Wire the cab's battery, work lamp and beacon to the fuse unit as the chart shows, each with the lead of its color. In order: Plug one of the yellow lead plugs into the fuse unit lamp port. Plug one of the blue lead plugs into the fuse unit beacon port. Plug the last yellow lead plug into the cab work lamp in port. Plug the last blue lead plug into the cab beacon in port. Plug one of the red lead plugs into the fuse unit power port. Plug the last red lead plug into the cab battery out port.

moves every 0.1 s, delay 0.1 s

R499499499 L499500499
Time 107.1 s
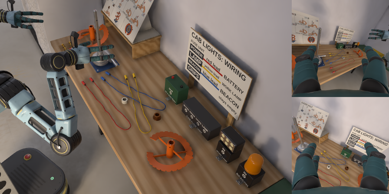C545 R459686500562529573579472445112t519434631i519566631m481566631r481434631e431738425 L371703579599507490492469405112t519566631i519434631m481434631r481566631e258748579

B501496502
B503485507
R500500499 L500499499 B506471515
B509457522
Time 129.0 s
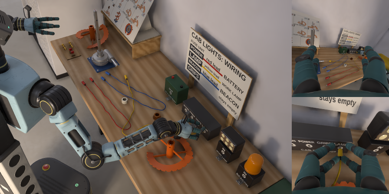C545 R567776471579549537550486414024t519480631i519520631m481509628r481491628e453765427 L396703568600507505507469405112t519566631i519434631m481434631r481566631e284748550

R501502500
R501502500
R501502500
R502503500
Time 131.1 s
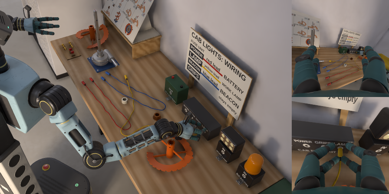C545 R569778472578550537550486414024t519480631i519520631m481508627r481491627e454764427 L396703568600507505507469405112t519566631i519434631m481434631r481566631e284748550

hold
hold
R500500499
R501500500
R503500501
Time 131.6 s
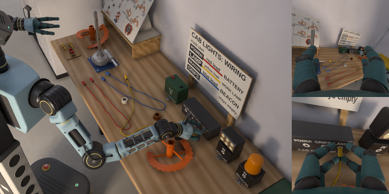C545 R569778472579549537550486414024t519480631i519520631m481508627r481491627e454764427 L396703568600507505507469405112t519566631i519434631m481434631r481566631e284748550

R505500502
R507500503
R509500504
R510500505
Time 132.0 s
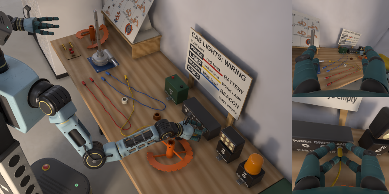C545 R569778471578550537550486414024t519480631i519520631m481508627r481491627e455764427 L396703568600507505507469405112t519566631i519434631m481434631r481566631e284748550

hold
hold
R503500502
R500500500
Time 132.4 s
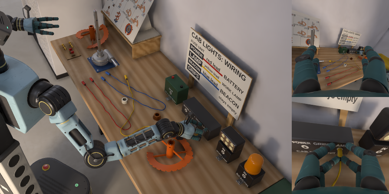C545 R570778472578550537550486414024t519480631i519520631m481508627r481491627e456763428 L396703568600507505507469405112t519566631i519434631m481434631r481566631e284748550

R497501498
R495501497
R495500498
R496499498
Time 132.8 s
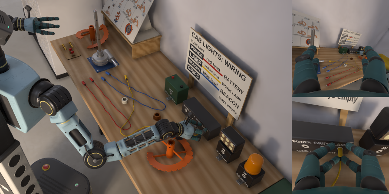C545 R570779472578549537550486414024t519480631i519520631m481509628r481491627e455764427 L396703568600507505507469405112t519566631i519434631m481434631r481566631e284748550

hold
hold
Rt500497499i500502500m500506501r500493502
Rt500497500m500518504r500483504
Rt500498500m500520504r500481504
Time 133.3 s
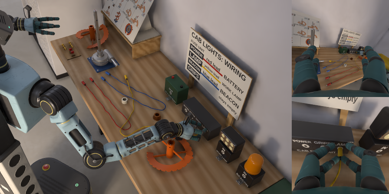C545 R569779472579549538550486414024t519480631i519520631m481509628r481490628e454764427 L397703568600507505507469405112t519566631i519434631m481434631r481566631e284748550

Rm500513502r500489502
R498498500m500502500r500498500
R492493499r500503500
R483487499500499500500m500497500
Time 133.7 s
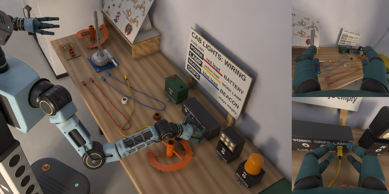C545 R569779471579549537550486414028t519478631i519522631m481525631r481475631e454764427 L396703568600507505507469405112t519566631i519434631m481434631r481566631e284748550

R471480503498494504500
R461477511496489508500
R454477520494484512500
R450478528493481513500e505488481
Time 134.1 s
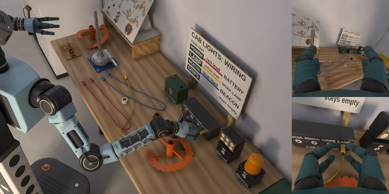C545 R562774472575552540554486417028t519478631i519522631m481523631r481478631e451764424 L396703568600507505507469405112t519566631i519434631m481434631r481566631e284748550

R448481535492479514500e510487484
R446483539492478513500e513486488
R445486543492477512500
R444488545492477511500
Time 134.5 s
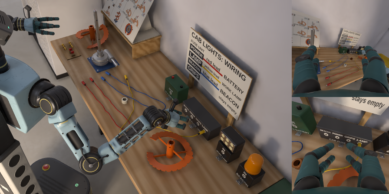C545 R546768482559565549571488430028t519478631i519522631m481522631r481478631e453761418 L396703568600507505507469405112t519566631i519434631m481434631r481566631e284748550

R444490547493476509500
R444491547494476508500
R444492548496475507500
R444493548497475506500
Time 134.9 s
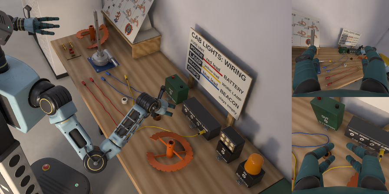C545 R528765496539574555586490450028t519478631i519522631m481522631r481478631e457758418 L396703568600507505507469405112t519566631i519434631m481434631r481566631e284748550

R445495548499475504500e516493509
R445496549500475504500
R445497549502475503500
R445498549504474503500
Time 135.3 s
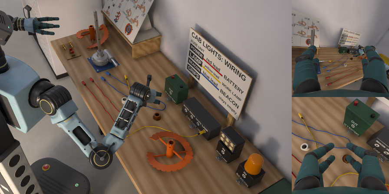C545 R511764511521577560596494474028t519478631i519522631m481522631r481478631e462756421 L396703568600507505507469405112t519566631i519434631m481434631r481566631e284748550

R445500548506474503500
R445501548507474503500
R447503547509475503500
R449504546510475503500
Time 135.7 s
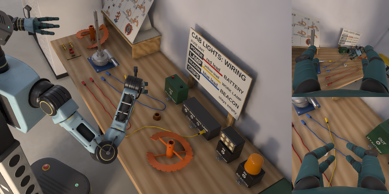C545 R494764526502575566600497501028t519478631i519522631m481522631r481478631e465756427 L396703568600507505507469405112t519566631i519434631m481434631r481566631e284748550

R451505545512476504500
R453507544513476505500
R455509542514477506500
R457510540515478506500
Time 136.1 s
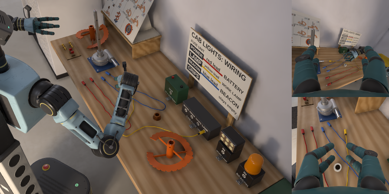C545 R478765540481567571596499526028t519478631i519522631m481522631r481478631e465759435 L396703568600507505507469405112t519566631i519434631m481434631r481566631e284748550

R459512538515479507500
R462514537515480508500
R465518536515480509500
R467521534515481509500
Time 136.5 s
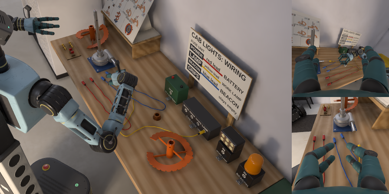C545 R464769553460554574588500548028t519478631i519522631m481522631r481478631e462763444 L396703568600507505507469405112t519566631i519434631m481434631r481566631e284748550

R471524531515482509500
R475527527513484509500
R480527521509489507500
R486526515505494504500
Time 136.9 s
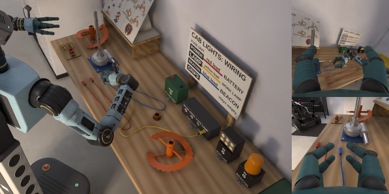C545 R454776563440538570576500565028t519478631i519522631m481522631r481478631e457766454 L396703568600507505507469405112t519566631i519434631m481434631r481566631e284748550

R491518509
R495510504
hold
hold
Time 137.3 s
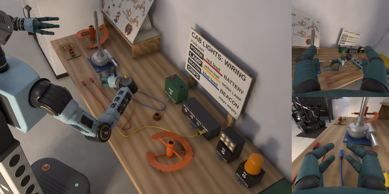C545 R451782567435533568572500569028t519478631i519522631m481522631r481478631e454767459 L396703568600507505507469405112t519566631i519434631m481434631r481566631e284748550

R500500499
hold
R500500499t500501500i500499500m500499500r500502500
R499504502500502500500t500505499i500492498m500492498r500508498
R497509505500504500500t500501500i500499500m500499500r500501500
R496511506500504500500t500507498i500491497m500490497r500510497
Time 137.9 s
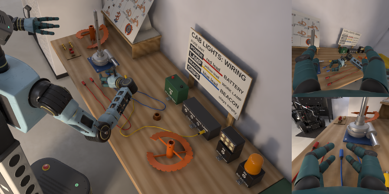C545 R451783567435533569573500569025t519479631i519521631m481521631r481480631e454767459 L396703568600507505507469405112t519566631i519434631m481434631r481566631e284748550

R495510505500504500500t500499501i500502501m500501501r500498501
R497507503i500502501m500502501
R498505502t500497501
hold
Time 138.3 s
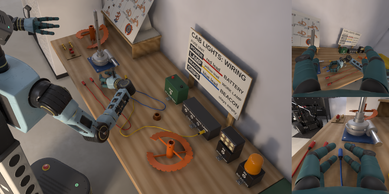C545 R449786569438533571576500565021t519481631i519518630m481517631r481483631e452768460 L396703568600507505507469405112t519566631i519434631m481434631r481566631e284748550

Rr500499500
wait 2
R499499500
Rm500501500
hold
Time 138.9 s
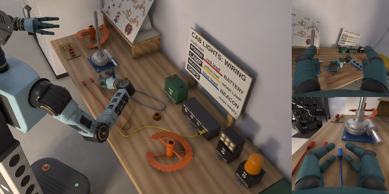C545 R449787569439533572576500565023t519480631i519520631m481519631r481480631e452769460 L396703568600507505507469405112t519566631i519434631m481434631r481566631e284748550

R499499500
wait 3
Rm500492500r500508500
Rm500482494r500518494
Rm500482493r500518493
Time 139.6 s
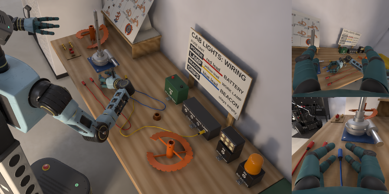C545 R449787570439533572576500565023t519480631i519520631m481519631r481482631e451769460 L396703568600507505507469405112t519566631i519434631m481434631r481566631e284748550

Rm500483492r500517492
Rm500483491r500517491
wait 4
R500489498
R502478497
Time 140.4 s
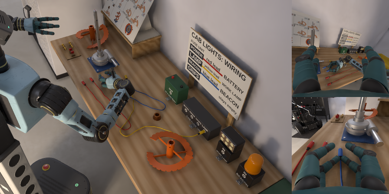C545 R449787570439533572576500565023t519480631i519520631m481509628r481491628e451769460 L396703568600507505507469405112t519566631i519434631m481434631r481566631e284748550

R505465495498504497500
R510457492495509494500
R517454486491513492500
R524456480488516491500
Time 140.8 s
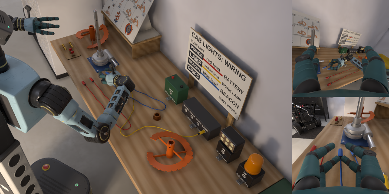C545 R450778569442536573578500562023t519480631i519520631m481509628r481491628e454768458 L396703568600507505507469405112t519566631i519434631m481434631r481566631e284748550

R531460475487518491500
R535465472487519491500
R537469473487520492500e520486485
R537473473487521493500e518486489
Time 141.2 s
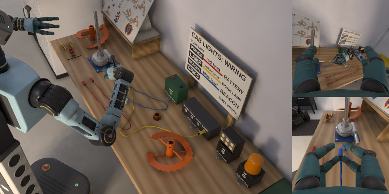C545 R460766562460551576588498547023t519480631i519520631m481509628r481491628e461764451 L396703568600507505507469405112t519566631i519434631m481434631r481566631e284748550

R540475475487522494500
R542476476488522494500
R546478476489523495500
R549479476490524496500
